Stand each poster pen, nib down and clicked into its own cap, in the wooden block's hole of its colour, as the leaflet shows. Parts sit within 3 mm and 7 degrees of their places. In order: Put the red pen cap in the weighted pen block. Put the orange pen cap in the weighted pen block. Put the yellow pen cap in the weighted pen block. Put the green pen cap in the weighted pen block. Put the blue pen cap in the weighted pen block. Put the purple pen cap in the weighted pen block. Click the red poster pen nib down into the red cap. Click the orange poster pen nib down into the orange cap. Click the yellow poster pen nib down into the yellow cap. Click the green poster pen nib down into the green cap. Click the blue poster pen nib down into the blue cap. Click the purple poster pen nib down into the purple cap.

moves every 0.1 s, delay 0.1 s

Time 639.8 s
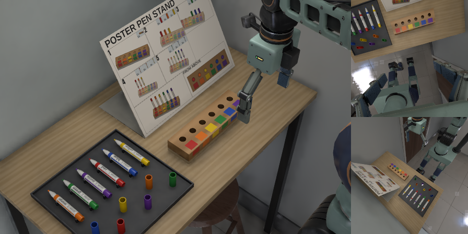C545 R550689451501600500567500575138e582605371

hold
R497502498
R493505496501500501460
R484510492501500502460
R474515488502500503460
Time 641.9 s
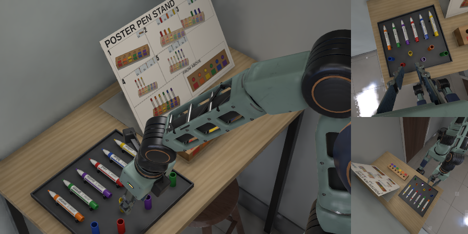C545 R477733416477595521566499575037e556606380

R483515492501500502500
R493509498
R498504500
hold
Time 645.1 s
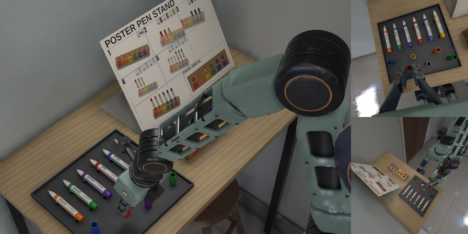C545 R477737422475594522566500575017e550608383

R522481541
R523482544
R524483545501500500500
R525488543
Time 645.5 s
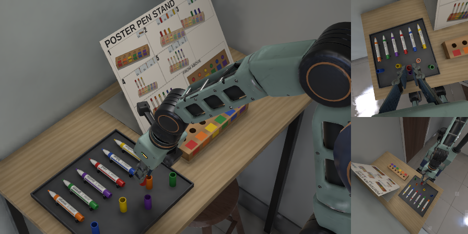C545 R485730438474594522566501575017e557607385

R524493543
R525500545
R526505547
R526507546
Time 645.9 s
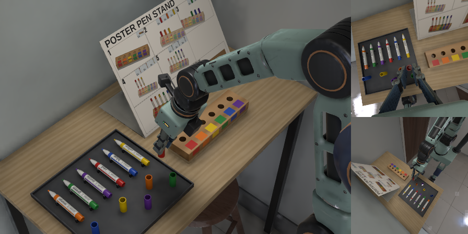C545 R498729460474594522566501575017e559607392

R524507543
R521509537
R517511530
R511512520
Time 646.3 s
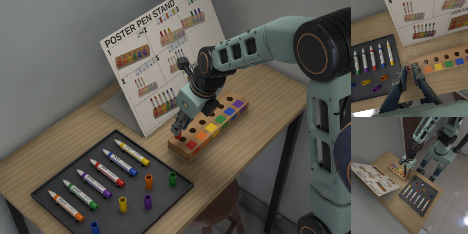C545 R506732474474594522566501575017e559610400

R506512511
R502509504
R501506501
hold
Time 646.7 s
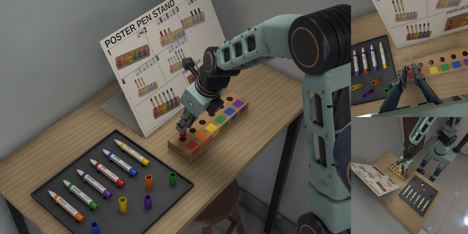C545 R509737479474594522566500575017e558612406

hold
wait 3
R499501499
R499502498
R499504498
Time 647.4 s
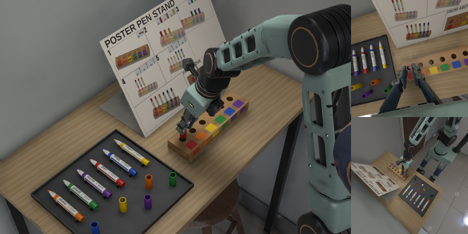C545 R508737478474594522566500575017e558612406

R499505498
R500505499
R500505500
R500505500
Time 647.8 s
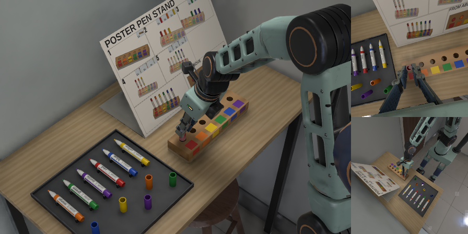C545 R508739478474594522566500575017e557613407

R500505500
R500504500
R500505500
R500505500
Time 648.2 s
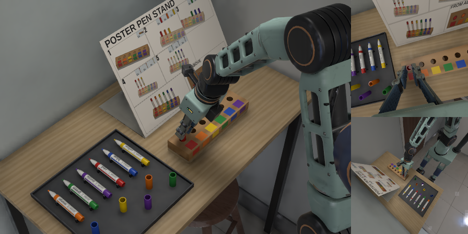C545 R508741478474594522566500575017e557613409

R500505500
R500505500
R501505500
R500505500
